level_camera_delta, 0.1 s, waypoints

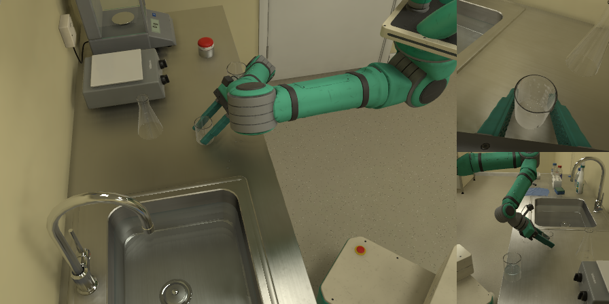R -129 1026 992, -69 64 -32, -42 0 91, 54. Camera 1966, -3 75 66, 100 4 0

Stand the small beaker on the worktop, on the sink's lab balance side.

R500501500500500500536
